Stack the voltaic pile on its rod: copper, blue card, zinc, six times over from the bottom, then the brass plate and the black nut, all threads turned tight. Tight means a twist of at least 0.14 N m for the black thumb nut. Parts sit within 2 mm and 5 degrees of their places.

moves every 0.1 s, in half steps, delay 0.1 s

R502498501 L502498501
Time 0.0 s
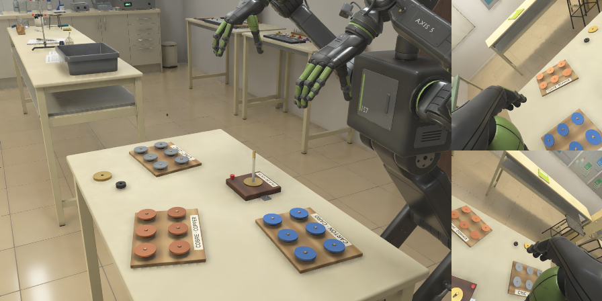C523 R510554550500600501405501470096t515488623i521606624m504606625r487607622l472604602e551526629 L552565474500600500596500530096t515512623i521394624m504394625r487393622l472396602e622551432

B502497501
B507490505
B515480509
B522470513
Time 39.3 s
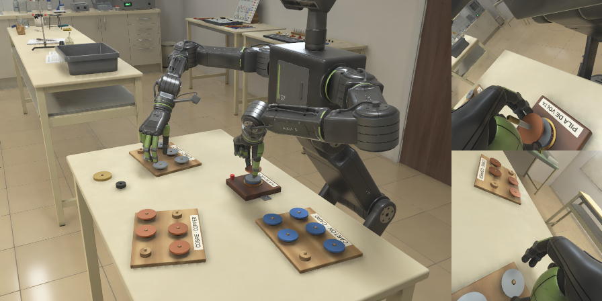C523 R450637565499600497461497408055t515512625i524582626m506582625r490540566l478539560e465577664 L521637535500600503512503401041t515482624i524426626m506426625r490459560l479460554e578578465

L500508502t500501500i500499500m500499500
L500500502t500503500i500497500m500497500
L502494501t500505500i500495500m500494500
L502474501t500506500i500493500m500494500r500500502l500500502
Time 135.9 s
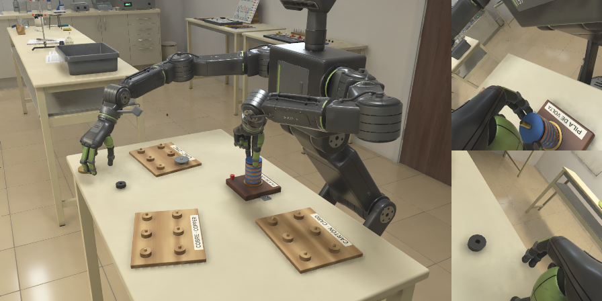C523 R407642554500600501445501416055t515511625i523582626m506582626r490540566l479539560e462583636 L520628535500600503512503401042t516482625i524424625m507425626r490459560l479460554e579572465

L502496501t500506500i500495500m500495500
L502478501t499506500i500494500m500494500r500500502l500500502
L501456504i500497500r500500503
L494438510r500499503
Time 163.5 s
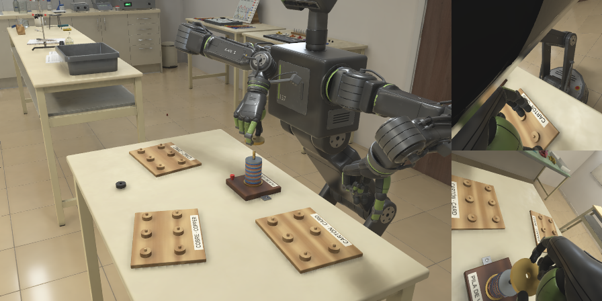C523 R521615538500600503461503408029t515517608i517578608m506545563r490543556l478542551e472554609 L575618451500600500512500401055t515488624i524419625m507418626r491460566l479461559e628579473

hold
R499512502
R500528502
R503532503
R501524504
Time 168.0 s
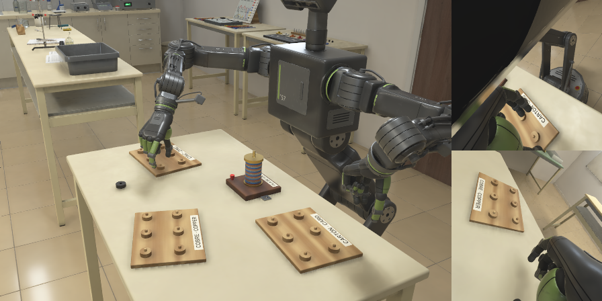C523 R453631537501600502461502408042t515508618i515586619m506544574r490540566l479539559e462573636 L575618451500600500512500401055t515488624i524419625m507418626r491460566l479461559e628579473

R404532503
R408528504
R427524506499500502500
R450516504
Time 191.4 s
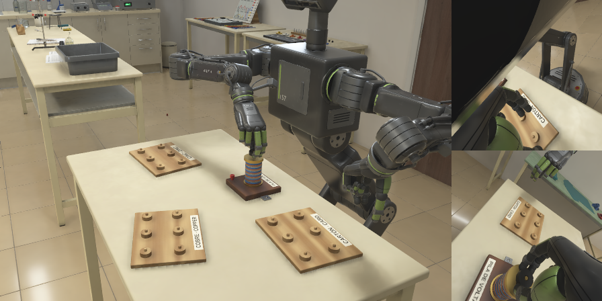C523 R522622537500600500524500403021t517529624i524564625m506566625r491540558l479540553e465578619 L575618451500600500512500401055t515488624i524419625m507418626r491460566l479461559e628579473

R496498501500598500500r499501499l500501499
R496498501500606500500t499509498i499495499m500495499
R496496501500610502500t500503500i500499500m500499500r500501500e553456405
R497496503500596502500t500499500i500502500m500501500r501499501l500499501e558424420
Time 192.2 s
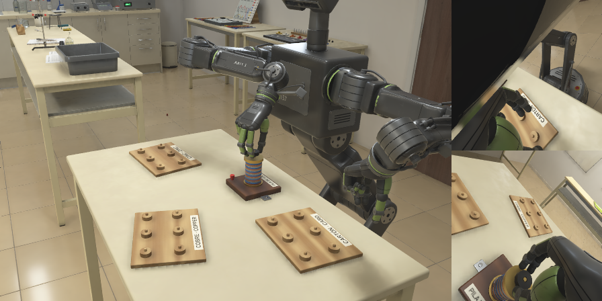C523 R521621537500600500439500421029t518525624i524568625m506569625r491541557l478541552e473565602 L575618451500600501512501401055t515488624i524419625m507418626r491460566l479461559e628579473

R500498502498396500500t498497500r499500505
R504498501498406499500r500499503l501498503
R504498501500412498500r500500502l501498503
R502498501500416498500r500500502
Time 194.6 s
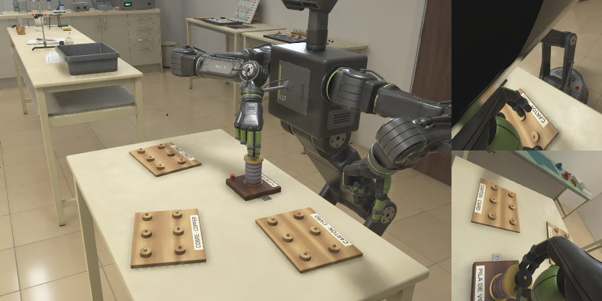C523 R522622537500600501477501403022t516528624i524565625m506565625r490541558l478541552e467574611 L575618451500600500512500401055t515488624i524419625m507418626r491460566l479461559e628579473

R499496502500608500500t500499500i500501500m500501500r500499501l500500501e559460407
R499496504499544502500t500498500i500503500m500503500
R499498504499456502500t500497500i500505500m500505500
R499498504500404500500t501497500i500505500m500505500
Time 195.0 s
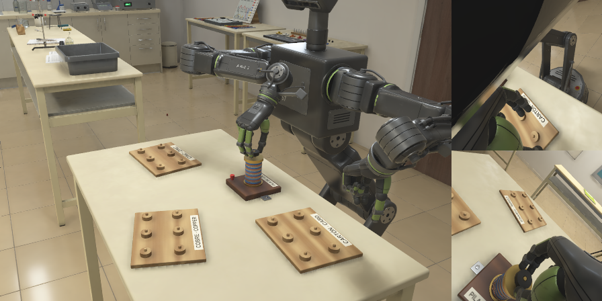C523 R521621537500600500424500435026t515526624i524566625m506567625r490540558l478541553e476568596 L575618451500600501512501401055t515488624i524419625m507418626r491460566l479461559e628579473

R499498504500390500500
R501498504500394500500t500498500i500502500m500502500r500500502l501499502
R502498501500404500500l501499504
R502498501500408498500r500501504
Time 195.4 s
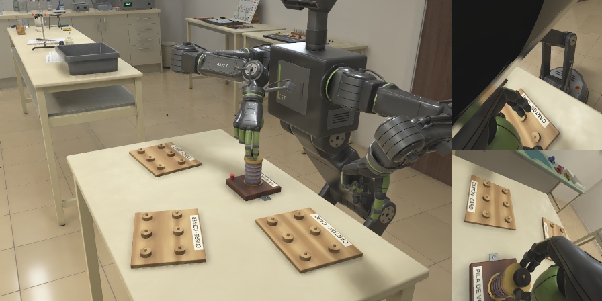C523 R521622537499600501488501401034t516523624i524571625m506572625r490540559l478540553e467572614 L575618451500600500512500401055t515488624i524419625m507418626r491460566l479461559e628579473

R502498501498412499500t499499500r500500504l500499504
R500498502498416499500r500500504
R499498504500418498500t500504500i500496500m500495500r500500503l500500502
R501498504500414500500e510548467
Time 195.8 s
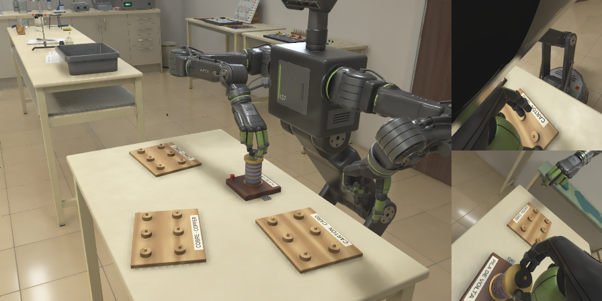C523 R522622537500600501552501415035t515522624i524572625m506572625r490540564l479539558e464576619 L575618451500600500512500401055t515488624i524419625m507418626r491460566l479461559e628579473

R503498503498412500500i500496500m500495500
R503500505500402500500t500503500i500496500m501500500
R501498506500400500500t499503500i500496500m500501500
R501498504500434498500t499503500
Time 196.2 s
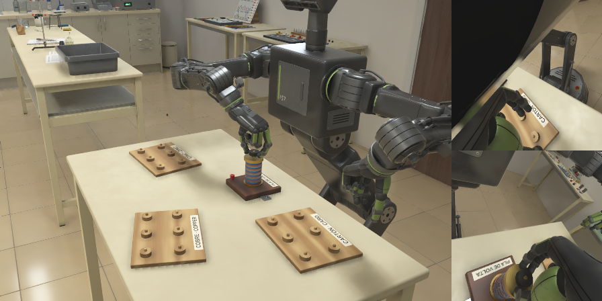C523 R521622537500600501594500466026t516526624i524567625m506567625r490541566l479539559e468585610 L575618451500600500512500401055t515488624i524419625m507418626r491460566l479461559e628580473

R500498502498484500500t500503499i499499500m500496499
R500498502499544502500t500509498i499497499m500494498r500500498l500500498e483488533
R500498502500588502500t501514496i499495498m500492497r500500497l501500497e473490558
R499498502500598500500t501511497m500496498
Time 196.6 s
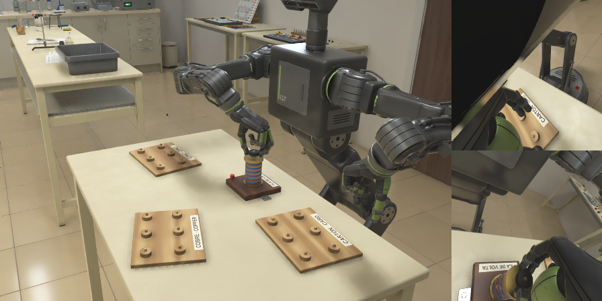C523 R522622537500600500598500480024t515527624i524565625m506566625r490541565l478539559e469586607 L575618451500600500512500401055t515488624i524419625m507418626r491460566l479461559e628580473

R499498502498594500500t502511497m499495498r500500497l501501497
R500496500498590500500t502511497i499494498m499494498r500500497
R500496500498588500500l500500498e494472516
R500496500498586500500t502506499i499495499m500496499r500500497l500500498
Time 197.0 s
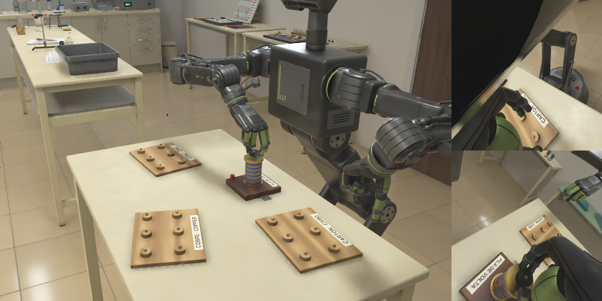C523 R522622537500600501560501420023t515529624i524566625m506566625r490541561l479540555e465581619 L575618451500600500512500401055t515488624i524419625m507418626r491460566l479461559e628580473

R498496500500588498500t501507498l500500498
R498496500500592498500r500501497l500501498
R500496500500598500500t500509498l500501498
R500496500500606500500t500508498
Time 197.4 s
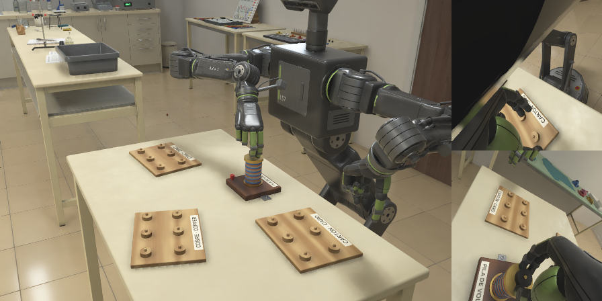C523 R522622537500600501498501400023t516528624i524566625m506566625r490541558l479540553e466576615 L575618451500600500512500401055t515488624i524419625m507418626r491460566l479461559e628580473

R500496502500610500500t501510498i499494499r499501499l500501499
R500496502500610500500t501512497i499494498m500496499e561442406
R499496502499582502500r499501499e553430433
R499496502499540502500t502514497i499493498m500494499r500501499
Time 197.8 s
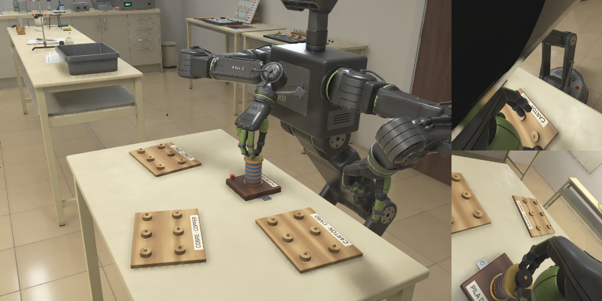C523 R521622537501600500427501432023t515527624i524565625m506565625r490542556l478542551e475569597 L575618451500600500512500401055t515488624i524419625m507418626r491460566l479461559e628580473

hold
hold
Rt502511497i499495498m500496498
R499496502502498500500t500506498i499497499m500499499
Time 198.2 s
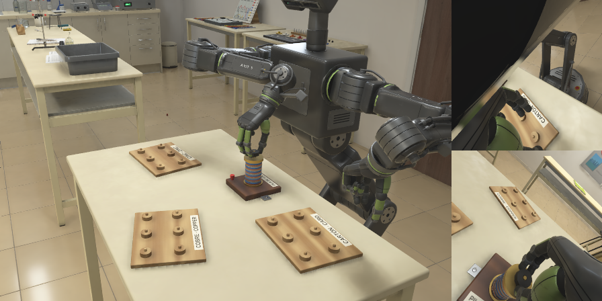C523 R521622537500600500416500446022t515527624i524564625m506564625r490543556l478542551e479565594 L575618451500600500512500401055t515488624i524419625m507418626r491460566l479461559e628580473

R499496502500488500500t499500500i500501500m500501500
R499496502500452500500t499498500i500502500m500503500
R500496502500414500500t499497500i500505500m500505500e455502569
R501498504500396500500t500495499i500506500m500507500r500499502l500499502
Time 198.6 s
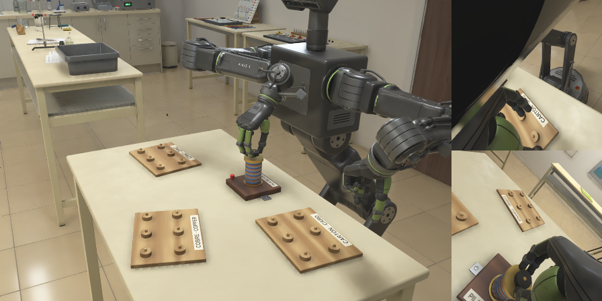C523 R521622537500600500426500433026t515525625i524566625m506566625r490543556l478542551e476565597 L575618451500600501512501401055t515488624i524419625m507418626r491460566l479461559e628579473

R501500506500390500500t500496500r500499504l501498503
R501500504500400500500t500498500r500497505l501498505e469506574
R502498501500408498500r500499506l500499503
R504496501500414498500r500500504
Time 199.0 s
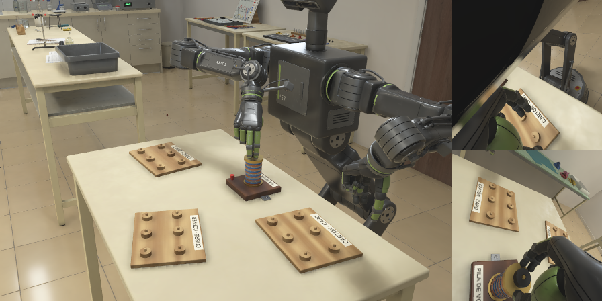C523 R521622537499600501494501400036t515521624i524571625m506572625r490541560l479540554e467567615 L575618451500600500512500401055t515488624i524419625m507418626r491460566l479461559e628580473

R503498503500418498500r500501503l500500502
R501498504498422499500t500502500m500499500r500500503l501499504
R501500504498418500500t500505500i499496500m500495500e500564484
R499500504500412500500e508582465
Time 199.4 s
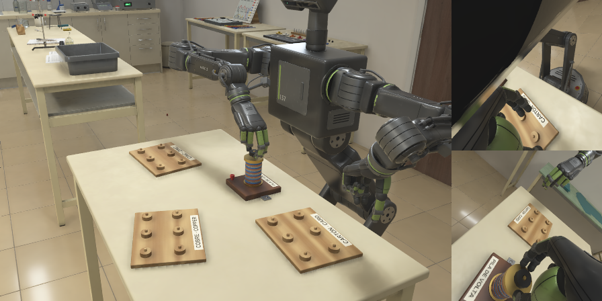C523 R522621537500600500553500415036t515521624i524572625m506573625r490541565l478539558e465572620 L575618451500600500512500401055t515488624i524419625m507418626r491460566l479461559e628580473

R501500504500406500500t500504500m500495500
R501500504500398500500t500504500i500497500m500495500
R503500505500406500500t500504500i500497500m500501500
R503498505498446500500i500496500
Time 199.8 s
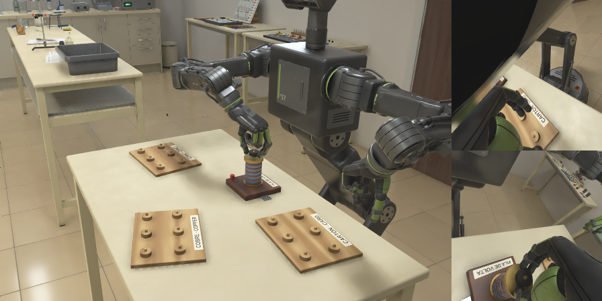C523 R521621537500600500596500471026t515527624i523568625m506567625r490540566l479539560e468585609 L575618451500600500512500401055t515488624i524419625m507418626r491460566l479461559e628579473

R501498506499496502500t500504499i500499500m500498499
R501498504500554502500t500509497i500498499m500494498r500500497l500501498
R499498502500592500500l501500497
R500498502498598500500t502508498m500496499r500500497l501500497
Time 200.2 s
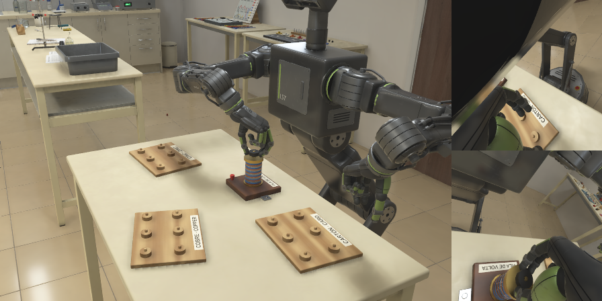C523 R521622537500600501597500476024t514527624i524566625m506567625r490540565l479539559e469586608 L575618451500600500512500401055t515488624i524419625m507418626r491460566l479461559e628579473

R500496500498594500500t503509498i499496499m500494498r500500497l501501497
R500496500498590500500t503510498i499495499r500500497l501500497
R500496500498588499500m500493498r500500497l500500498e495478514
R500496500500588498500t501511497r500500497l500500498
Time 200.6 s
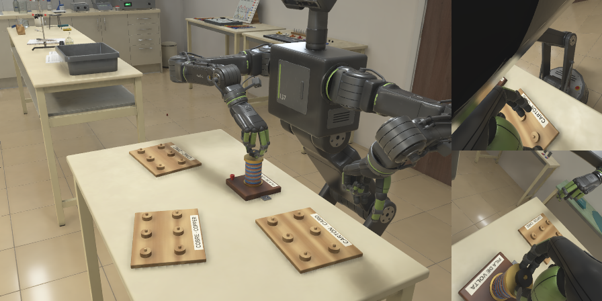C523 R522622537499600500558501419023t516529624i524566625m506566625r490540561l479540555e464579619 L575618451500600500512500401055t515488624i524419625m507418626r491460566l479461559e628579473

R498496500500588498500t501512497i499494499l500500498
R500496500500590500500r500501497l500501498
R500496500500596500500t500513497i499493498m499493498
R498496500500606500500t500512497i499494498
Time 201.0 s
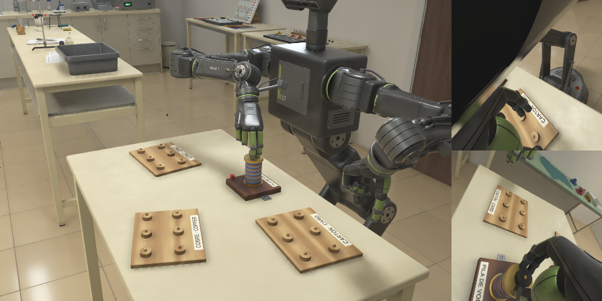C523 R522622537500600501496501400023t516528624i524566625m506566625r490540558l479540553e466576615 L575618451500600500512500401055t515488624i524419625m507418626r491460566l479461559e628579473

R499496502500610500500t500506498i500498499m500498499r500500501e549476406
R500496502500608500500t500500499i500501500m501501500r500499501l500499501e562440408
R499496502498546500500t500498500i500503500m501504500e536430462
R499496502500456502500t501497500i500505500m500505500e482478535
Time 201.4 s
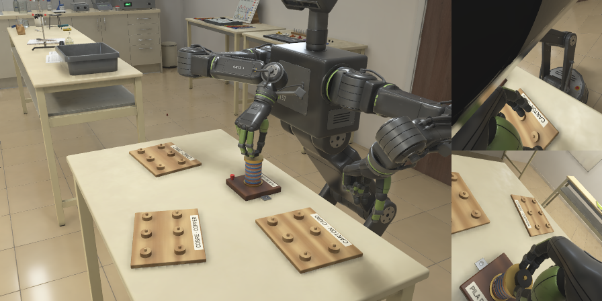C523 R521622537501600500426501433024t515526624i524566625m506566625r491541558l479540552e476568597 L575618451500600500512500401055t515488624i524419625m507418626r491460566l479461559e628579473

R497498505502404500500t501497500i500505500m500505500
R498498507500390500500
R499498504498394500500m500502500r500500502l501500502
R502498501500406498500l500500503
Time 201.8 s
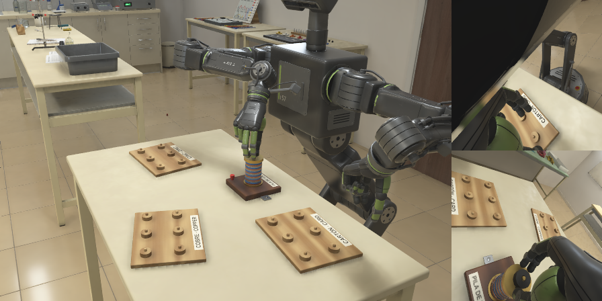C523 R521622537500600501470501405033t516523624i524571625m507571625r491540558l479539553e469568610 L575618451500600500512500401055t515488624i524419625m507418626r491460566l479461559e628580473

R504498501500412498500t499499500i500501500r499501505l500499503
R502498501498414499500r500500504l500500502
R501498504498418499500r500499503l500500502
R499498504500416500500t500504500i500497500m500495500r500500503l500500504
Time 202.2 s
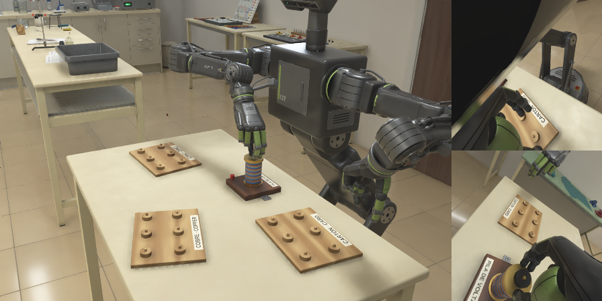C523 R522622537500600501537501407035t515522624i524572625m506572625r490540563l478539556e465573619 L575618451500600500512501401055t515488624i524419625m507418626r491460566l479461559e628580473

R501500504500412500500e510552465
R503500503500408500500t500504500i500497500m500495500
R501500506500400500500t500504500i500497500m500495500r500500501
R501498506500400500500i500497500m500501500
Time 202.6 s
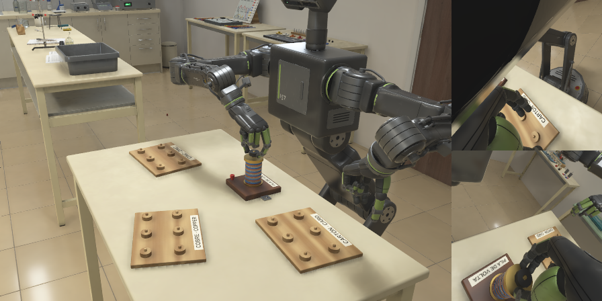C523 R521622537500600501586500449028t515525624i524569625m506568625r490540566l478539560e466582614 L575618451500600500512500401055t515488624i524419625m507418626r491460566l479461559e628579473

R503498505498436499500t500503501i500497501m500501500
R501498504498484500500t499499500i500497501
R499498504500542502500t499505499i499500500m500496499l501501499
R500500502500588502500t500510497i499498499m500493498r500500497l501501498
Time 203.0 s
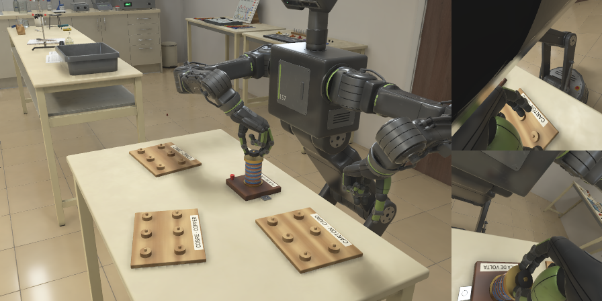C523 R521621537501600500600499493026t516526625i524566626m506568625r490540566l478539560e470586605 L575618451500600500512500401055t515488624i524419625m507418626r491460566l479461559e628579473

R500498502498600500500t501514496i499496498m500492498l501500497
R500496500498596500500t501511497r500500497l501500497
R500496500498590500500t501511497m499492497r500500497
R500496500498586499500t500509498r500500497l500500498e494470518
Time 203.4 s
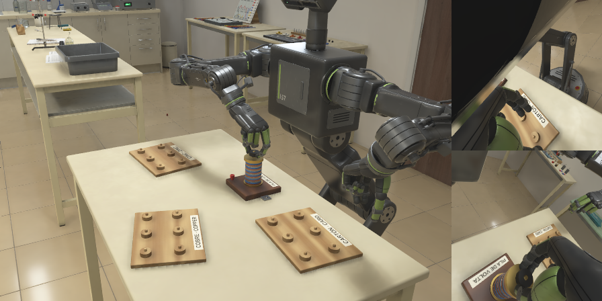C523 R522622538500600501573501432022t516530624i523565625m507567625r490540563l479539557e465581617 L575618451500600500512500401055t515488624i524419625m507418626r491460566l479461559e628579473

R498496500500582498500i500497499m499493498r500500497l500500498 Le500504500
R498496500500586500500t500510497i500496499m500493498r500500497l500500498
R498496500500588500500t500511497l500501498
R498496500500592500500t500512497i499494499m500491497r500501497l500501498
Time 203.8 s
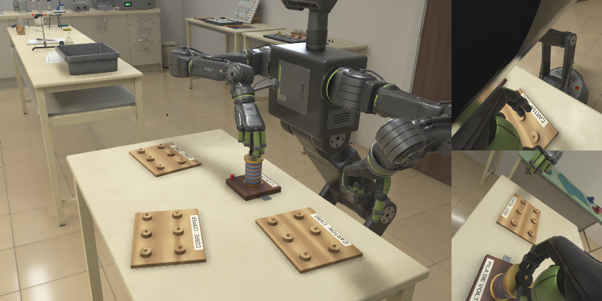C523 R522622537500600501517501402022t516529624i524565625m506566625r490540560l479539554e465575618 L575618451500600500512500401055t515488624i524419625m507418626r491460566l479461559e628580473

R498496500500602500500t499510497i499496499m499492497l500501498
R498496500498610500500t499506499i499498500m499496499r500500499l500500499
R496496501498612500500t500501500i500500499m499500500r500499501l500499501e557462406
R497496503500570500500t500499500i500503500m500503500
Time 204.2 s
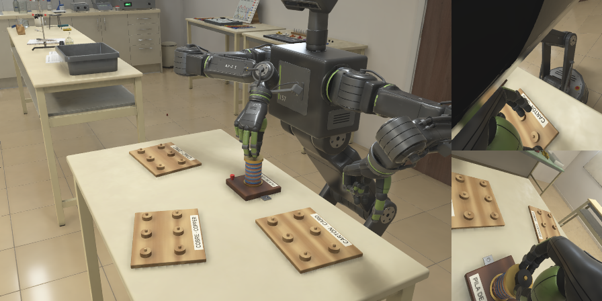C523 R522622537500600500446500416022t516528624i524565625m506566625r491541557l479541552e471572603 L575618451500600500512500401055t515488624i524419625m507418626r491460566l479461559e628580473

R499498504500482502500t501497499i501505500m501505500r500500501
R499498504500416500500t501496500i500506501m501506500r500500502l500500502
R498498507500392500500t500495500m500504500
R499498504500390500500t499496500r499501504
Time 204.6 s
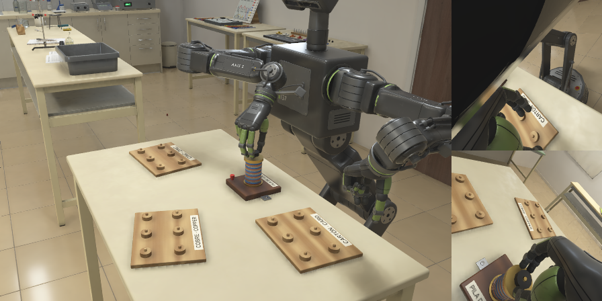C523 R521622537500600500445500416031t517524624i524569625m507570625r491540559l478539554e472569603 L575618451500600501512501401055t515488624i524419625m507418626r491460566l479461559e628579473

R503498503500398500500t499498500i500501500r499501504l500500502
R504498501500408500500t499500500i500501500
R502498501498412499500r500500502
R500498502498416499500r500500502l501500502
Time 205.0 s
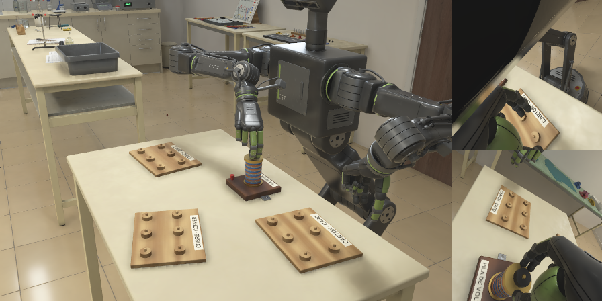C523 R521622537499600501518501402036t516521624i524572625m506572625r490540563l478540556e465573618 L575618451500600500512500401055t515488624i524419625m507418626r491460566l479461559e628579473

R499498504500418498500t500505500i500495500m500495500r500500502l501500503
R501500504500414498500r500500502e506548476
R501500504500410500500t500505500i500495500m500495500
R503500505500404500500t500504500i500495500m500495500
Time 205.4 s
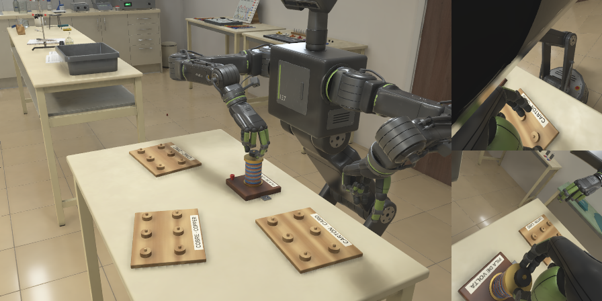C523 R521622537500600501573500431029t515525624i524568626m506569625r490540566l479539559e465581617 L575618451500600500512500401055t515488624i524419625m507418626r491460566l479461559e628579473

R503498505498398500500t499504500m500499500
R501498506498422500500t500503499i500498499m500498499r500500499
Rt500509498i499496499m500496498r500500497l500500498
R499498504500526500500t501514496i499495498m500494497
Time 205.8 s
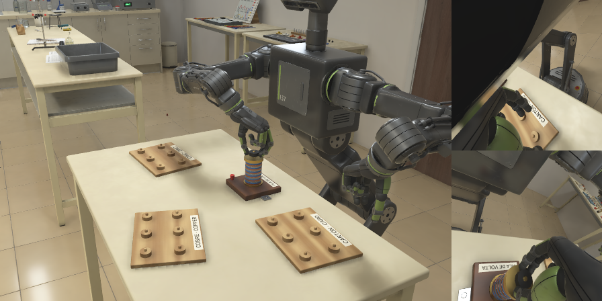C523 R522622537500600500600500492025t515526625i524565626m506567626r490540566l479539559e470586605 L575618451500600501512501401055t515488624i524419625m507418626r491460566l479461559e628580473

R501498504500578500500r500500497l501500497
R500498502500600500500i499494499m500493498r500500497
R500496500498596500500i499493499l501501498
R500496500498594500500t502513497i499492498m499491498r500500497l500500498
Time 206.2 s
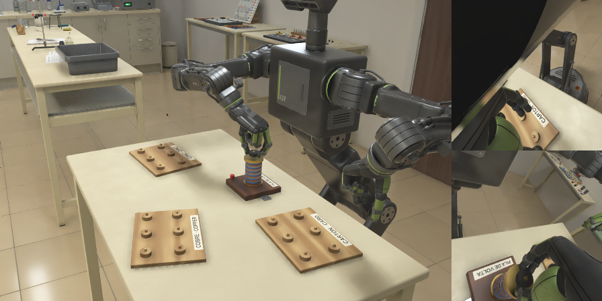C523 R522622538500600501587500451023t514529624i524566625m506567625r490540562l479540556e466585614 L575618451500600500512500401055t515488624i524419625m507418626r491460566l479461559e628580473

R500496500498588500500l500500498e491470521
R498496500500588500500r500501497l500500498e499484502
R498496500500588500500i499493498m500493497r500501497l500501498
R498496500498590500500t501510498i499495499m500495498l500501498
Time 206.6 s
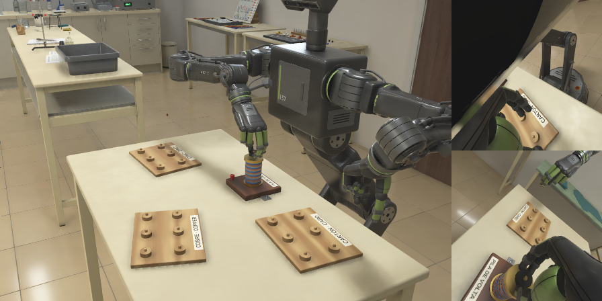C523 R522622537500600501536501407022t515528624i524565625m506565626r490540559l479540554e464579619 L575618451500600500512500401055t515488624i524419625m507418626r491460566l479461559e628580473

R498496500498596500500t501509497r500501498l500501498
R498496500500602500500t501510497
R498498500500608498500t500508498m500497499r500501499l500501499
R500496502500612500500t500509498r499501499e555448406
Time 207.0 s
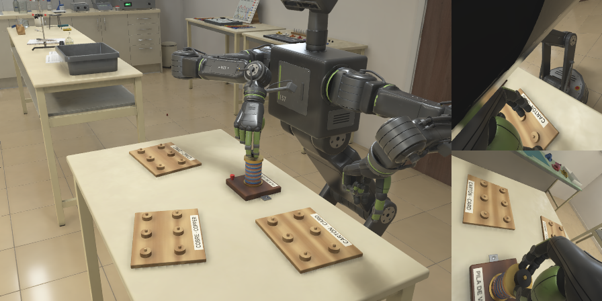C523 R522622537500600501466501406023t516528624i524565626m506565625r490542557l478541551e468575608 L575618451500600500512500401055t515488624i524419625m507418626r491460566l479461559e628580473

R499496502500594500500t500512497m500496498e559424423
R499496502499552502500t501513496i499494498
Rt502514496r500501500
hold
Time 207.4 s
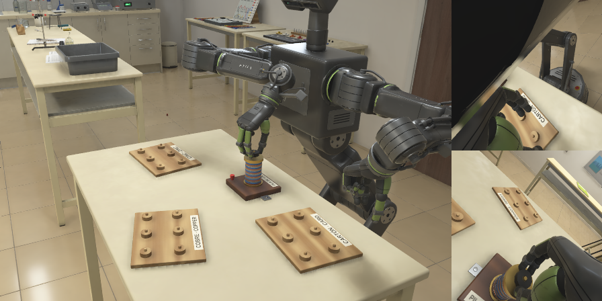C523 R521622537500600500417499445023t515527624i524564625m506565625r490542556l478542551e478565594 L575618451500600500512501401055t515488624i524419625m507418626r491460566l479461559e628580473

Rt502515496m500495498
Rt501509498i499496499m500497499
R499496502502498500500t500502500i500499500m500499500
R499496502502480500500t499498500i500502500m500502500
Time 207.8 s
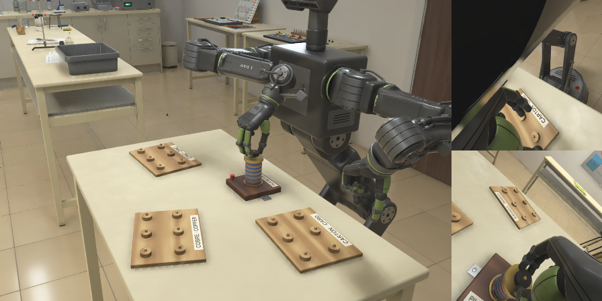C523 R521622537499600500416499445022t516527624i524564625m506564625r490543556l478542551e479565593 L575618451500600500512500401055t515488624i524419625m507418626r491460566l479461559e628580473

R500496502500440498500t499497500i500504500m500504500e468496547
R501496504500406498500t499495500i500508500m500507500r500499501l500499501
R500498506500392500500t500495500i500506500m500506500r500500503l500500503
R501500506500394500500t500498500r500499504l500499504e457520585
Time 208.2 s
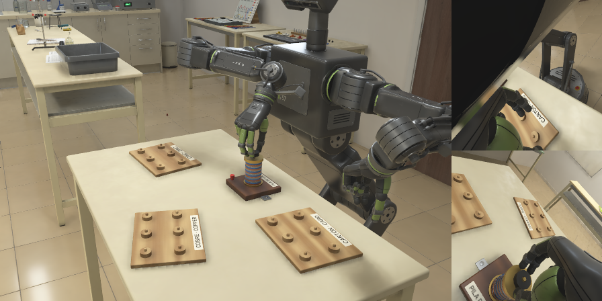C523 R521621537500600501444501417030t515523624i524569626m506569625r490543556l478542551e472565603 L575618451500600500512500401055t515488624i524419625m507418626r491460566l479461559e628579473

R503498503498402500500r500499503l501497504e475502566
R502498501498408499500r500497504l501498505
R502498501500416498500r500498504
R500500502500420498500
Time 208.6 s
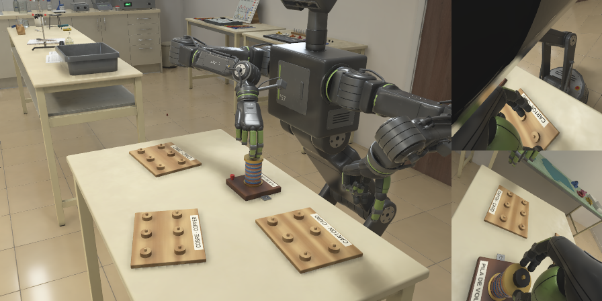C523 R521621537499600501516501401036t515521624i524572625m506572625r490541561l478539556e466567618 L575618451500600500512500401055t515488624i524419625m507418626r491460566l479461559e628579473

R500498502500420498500t500505500i499495500m500496500r500500503l501500502
R501498504500416500500e501576477
R503500505500410500500t500505500i500495500m500496500l500500501e512586456
R501502506500404500500t500504500i500495500m500496500
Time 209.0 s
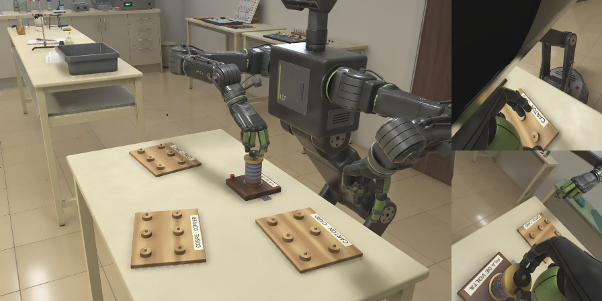C523 R521621537500600501570501428030t515525624i524569626m506569625r490540565l479539560e465577618 L575618451500600500512500401055t515488624i524419625m507418626r491460566l479461559e628579473

R501498504498396500500t500504500m500496500
R503498503498414500500t500501500i500499500m501500500
R503498503500458500500t501510497i499495498m500497498r500501499l501500498
R501498504500514500500t501520493i499491497m500493497r500500497
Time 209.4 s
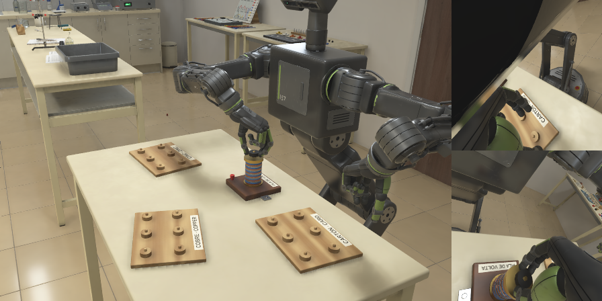C523 R521621537500600500600500490025t516526625i524566626m506567625r490540565l478539560e470586605 L575618451500600500512500401055t515488624i524419625m507418626r491460566l479461559e628580473

R501498504500570502500t500521493i499491497m500492497l501500497
R500498502499598502500t500519494r500500497
R500496500498598500500t501515496i499493498m500493498r500500497l501500497
R500496500498592499500m499492498r500500497
